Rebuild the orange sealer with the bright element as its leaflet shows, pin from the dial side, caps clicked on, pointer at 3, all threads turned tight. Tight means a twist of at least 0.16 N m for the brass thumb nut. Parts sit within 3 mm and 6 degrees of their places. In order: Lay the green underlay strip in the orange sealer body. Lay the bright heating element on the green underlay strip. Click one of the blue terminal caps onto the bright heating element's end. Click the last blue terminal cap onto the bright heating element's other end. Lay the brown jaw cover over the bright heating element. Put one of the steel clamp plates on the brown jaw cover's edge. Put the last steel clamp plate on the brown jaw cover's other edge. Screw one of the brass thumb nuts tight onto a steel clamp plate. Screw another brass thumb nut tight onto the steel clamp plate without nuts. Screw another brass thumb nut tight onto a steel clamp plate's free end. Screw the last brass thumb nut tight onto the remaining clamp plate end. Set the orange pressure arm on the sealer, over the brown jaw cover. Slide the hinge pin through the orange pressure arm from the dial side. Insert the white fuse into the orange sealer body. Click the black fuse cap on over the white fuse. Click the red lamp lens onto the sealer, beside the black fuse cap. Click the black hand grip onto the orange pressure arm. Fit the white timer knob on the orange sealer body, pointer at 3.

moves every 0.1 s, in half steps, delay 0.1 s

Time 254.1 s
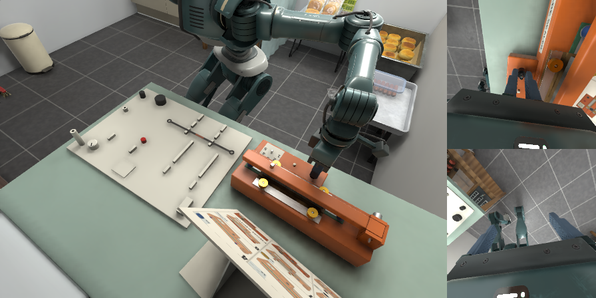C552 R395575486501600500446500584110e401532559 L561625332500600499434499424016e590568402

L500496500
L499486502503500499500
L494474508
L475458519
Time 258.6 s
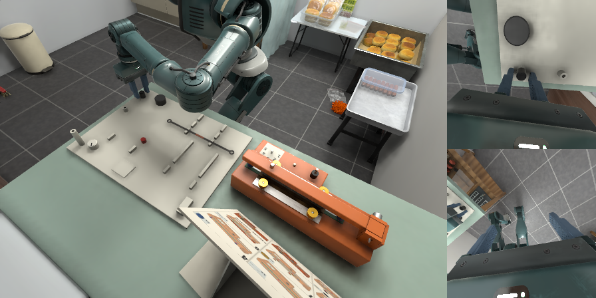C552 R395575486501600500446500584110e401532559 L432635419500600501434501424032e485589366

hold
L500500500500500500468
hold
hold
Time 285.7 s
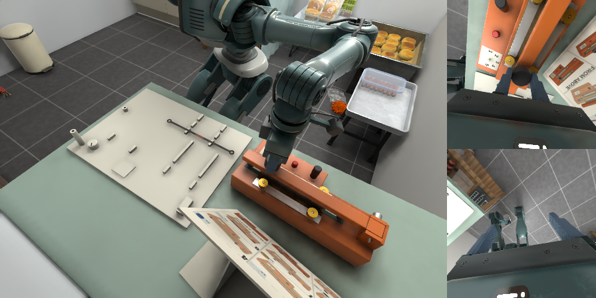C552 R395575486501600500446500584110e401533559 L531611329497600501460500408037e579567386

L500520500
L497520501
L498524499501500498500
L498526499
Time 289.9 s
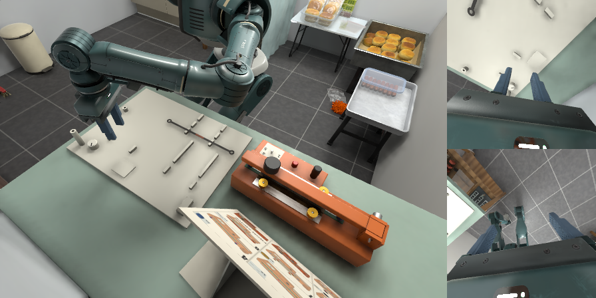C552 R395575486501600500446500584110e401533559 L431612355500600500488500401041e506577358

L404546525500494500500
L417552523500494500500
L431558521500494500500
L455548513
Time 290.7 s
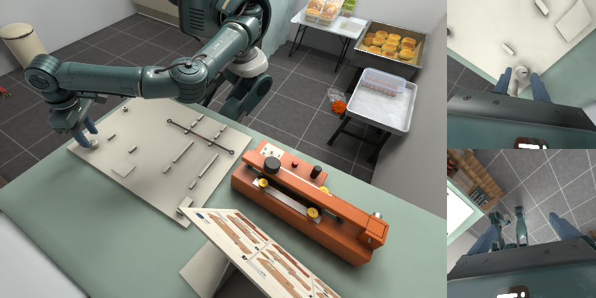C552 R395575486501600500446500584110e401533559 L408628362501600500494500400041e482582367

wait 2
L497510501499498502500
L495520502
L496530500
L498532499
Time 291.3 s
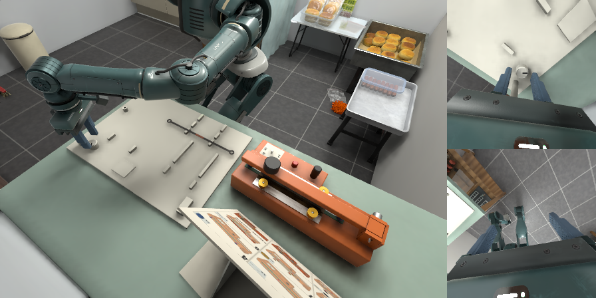C552 R395575486501600500446500584110e401533559 L407630362500600500495500400041e482583367

L501522498
L501510498
hold
hold
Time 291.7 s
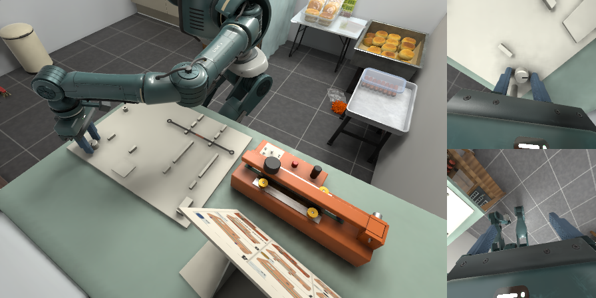C552 R395575486501600500446500584110e401533559 L407635361500600500495500400041e482585368

L499500502502500501460
hold
hold
hold
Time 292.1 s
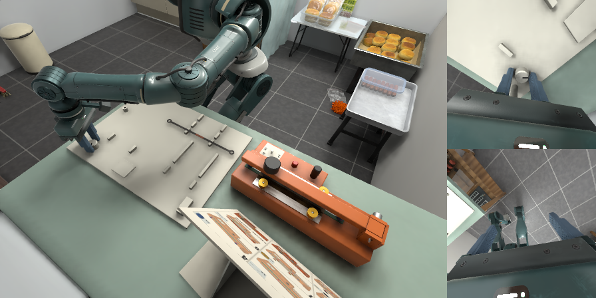C552 R395575486501600500446500584110e401533559 L407635362499600501495501400029e482585368

hold
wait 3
L503488499
L507472499
L530454498500504500500
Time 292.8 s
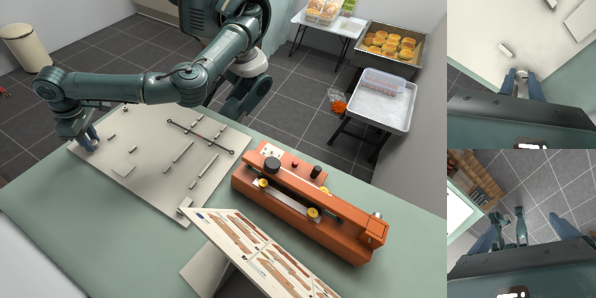C552 R395575486501600500446500584110e401533559 L407634362499600501495501400027e482585367

L556444495500510500500
L579442491500514500500
L592448491500516500500
L600454493500518500500
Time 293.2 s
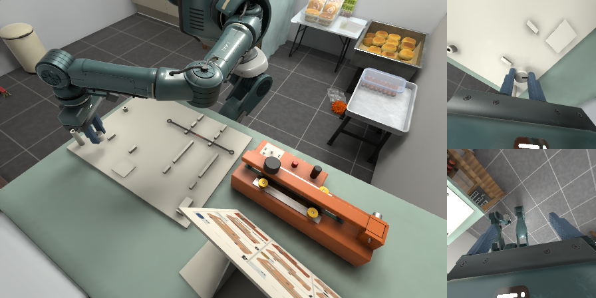C552 R395575486501600500446500584110e401533559 L418624361499600500489500401027e493581362

L606460494501520498500
L607466492501520498500
L608472490501518498500
L607474492501520498500
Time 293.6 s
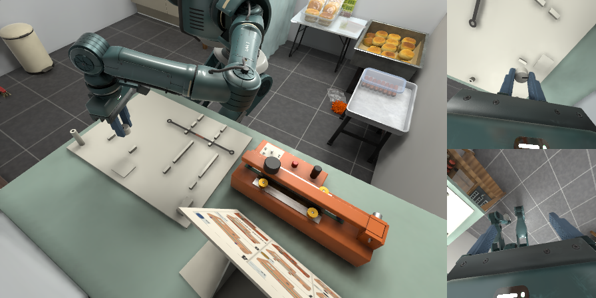C552 R395575486501600500446500584110e401533559 L440615359499600500475500403027e513579358

L610476491501522498500
L610478491501520498500
L612482492501520498500
L609484493500520500500
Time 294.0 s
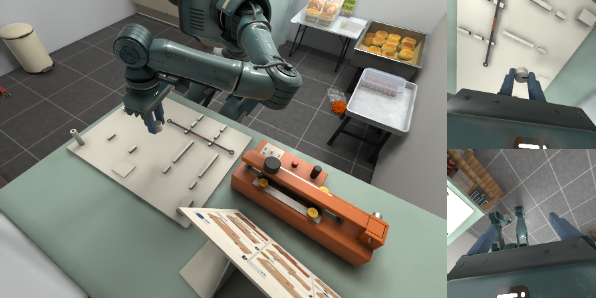C552 R395575486501600500446500584110e401533559 L463610357499600500461500408027e535578359

L610488491500518500500
L612490492501518498500
L612494492501520498500
L613496490499520497500
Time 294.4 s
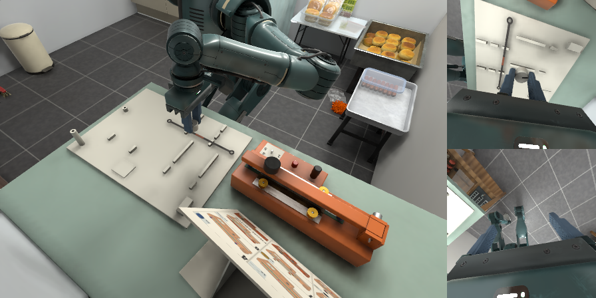C552 R395575486501600500446500584110e401533559 L486607355499600500449500414027e557576367

L610498491501520498500e586502564
L610506491501520498500e578500571
L609514493500520500500e575482583
L612522492499520497500e574466594
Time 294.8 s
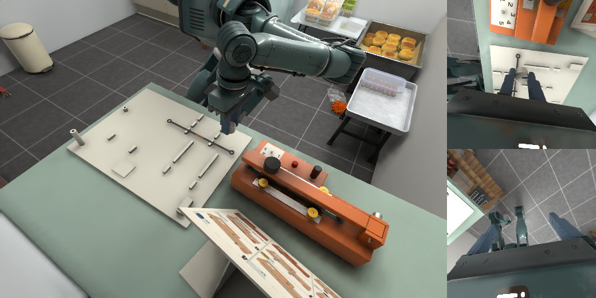C552 R395575486501600500446500584110e401533559 L509608353499600501437500423027e576576381

L606530491499520497500e557478585
L590546492500518500500
L566558493500514500500
L539552498
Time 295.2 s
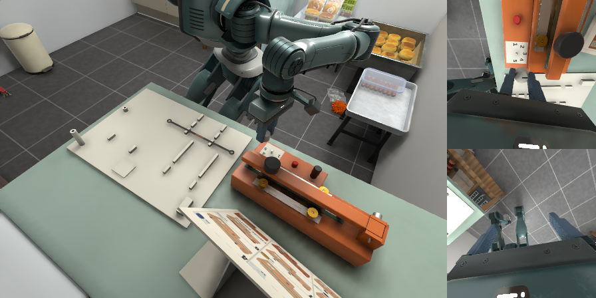C552 R395575486501600500446500584110e401533559 L531615352499600501426500432027e589572399

L516536499
L503518499
L500506500
hold
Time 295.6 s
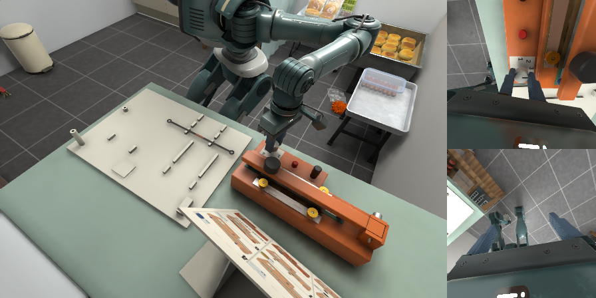C552 R395575486501600500446500584110e401533559 L536623351499600501424500434027e591571403

L500500500
hold
L501504498
L499510497
L499516497
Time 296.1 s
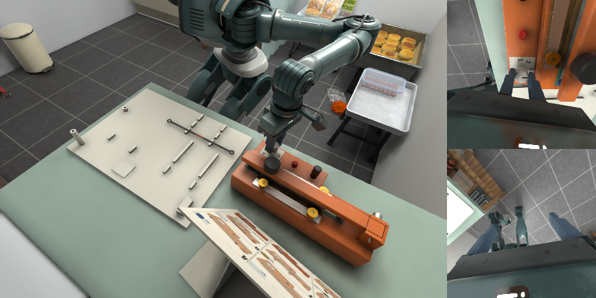C552 R395575486501600500446500584110e401533559 L536624351499600500425500434027e591571403

L500520500
L500520500
L500518500
L500520500
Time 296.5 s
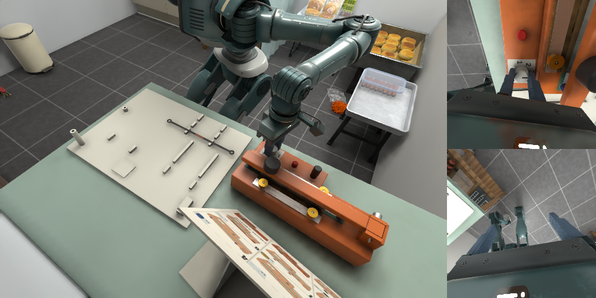C552 R395575486501600500446500584110e401533559 L536628351499600501425500434027e591571403

L500522500
L500526500
L500528500
hold
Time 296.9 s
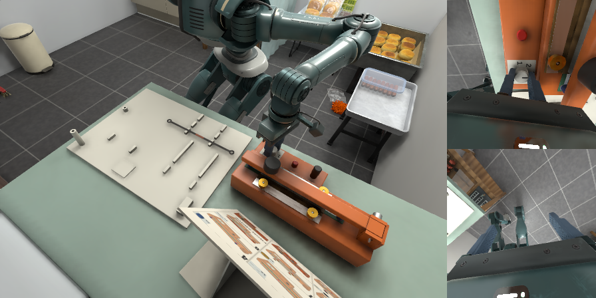C552 R395575486501600500446501584110e401533559 L536628351499600500425499434027e591571403

L500528500
hold
hold
L500512500e499510497
L500500500
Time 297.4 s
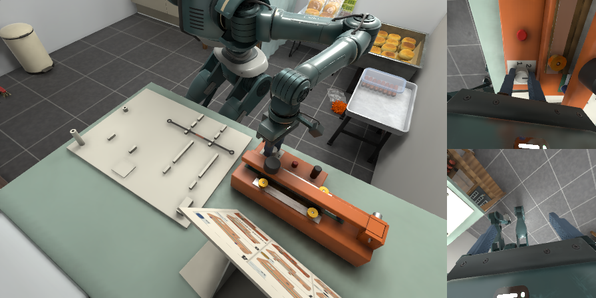C552 R395575486501600500446501584110e401533559 L536628351499600499425499434027e591571403

L500496500
hold
hold
L500500500500500500500
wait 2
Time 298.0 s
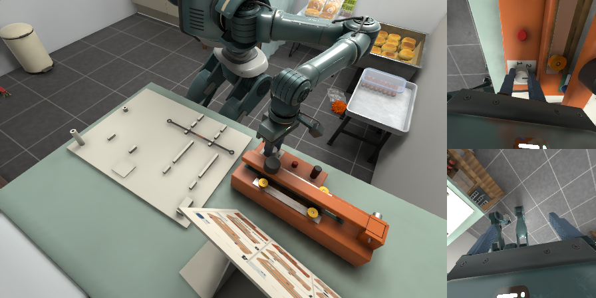C552 R395575486501600500446500584110e401533559 L536628351499600500425499434027e591572403

hold
L500500500500500500510
L500500500500500500506
hold
hold
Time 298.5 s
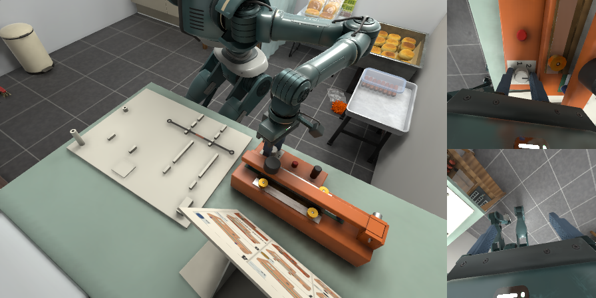C552 R395575486501600500446500584110e401533559 L536628351499600500425499434033e591572403

hold
L500490500
L500474500
L501450503
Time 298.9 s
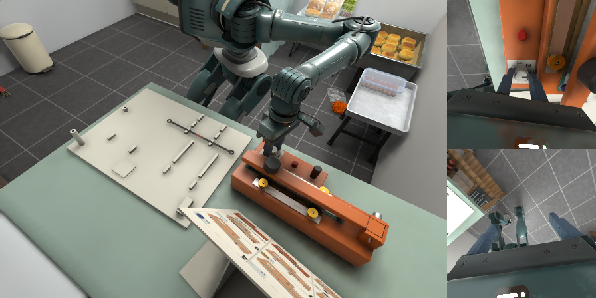C552 R395575486501600500446500584110e401533559 L536627351499600500425499434033e591572403

L504430506501498498500
L507412513e503480508
L511402517502500501500e502452519
L516398526e500430531
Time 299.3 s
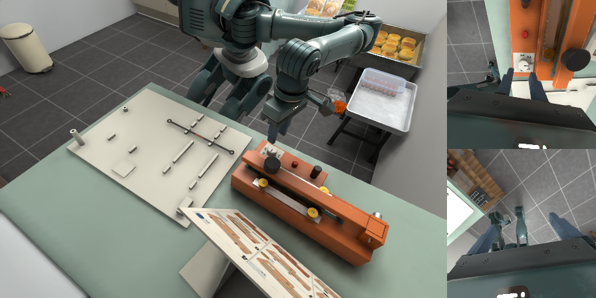C552 R395575486501600500446500584110e401533559 L537611353500600500425500434033e591569404

L518402531500500500540e502440537
L520412535500500500540
L523426539500500500540
L519448534500500500540
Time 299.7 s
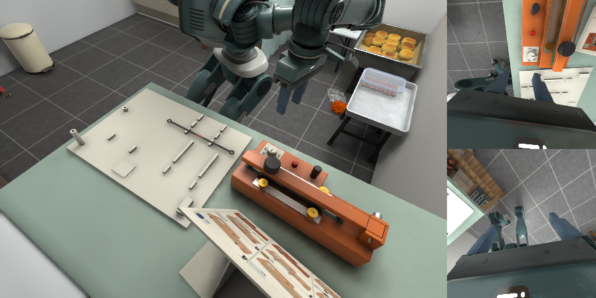C552 R395575486501600500446500584110e401533559 L541591359499600500425500434051e591558410

L512470524500500500540
L507488513501500498540
L503498504501500498536
hold
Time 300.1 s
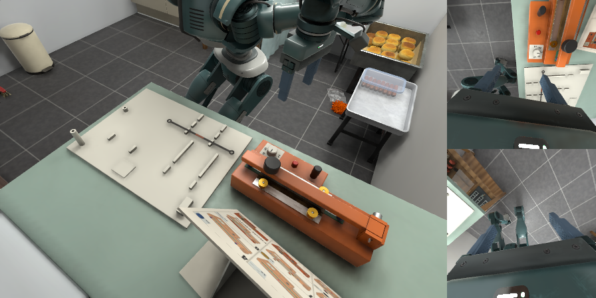C552 R395575486501600500446500584110e401533559 L544585364500600500425500434087e592557415

L501500498
hold
hold
E512500
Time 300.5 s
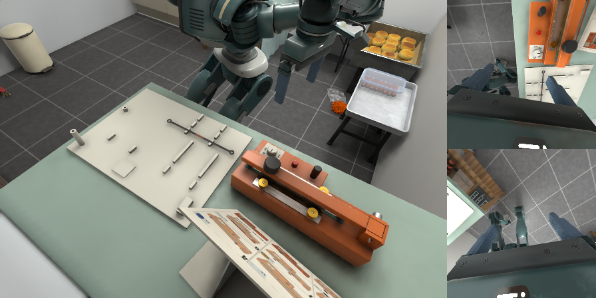C552 R395575486501600500446500584110e401533559 L544585364500600500425500434110e592557415

E535500
E568499
E600499
E627498
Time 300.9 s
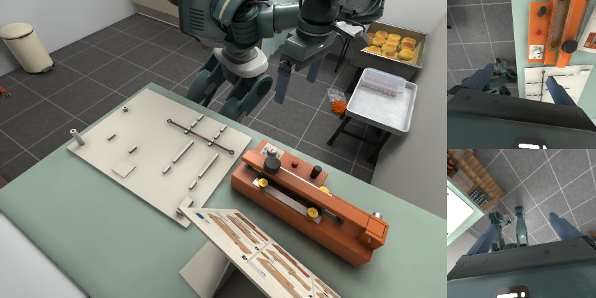C552 R395575486501600500446500584110e401533559 L544585363500600500425500434110e592557415

E645498
E653498
E648498
E632498
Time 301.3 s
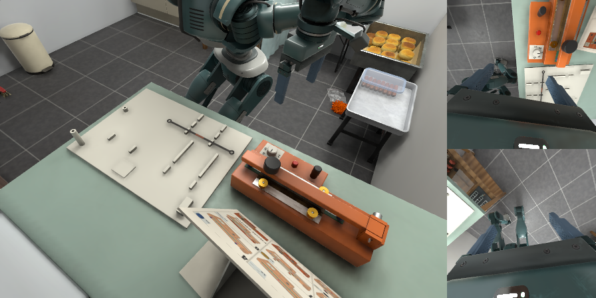C552 R395575486501600500446500584110e401533559 L544585363500600500425500434110e592557415

E605499
E571499
hold
hold
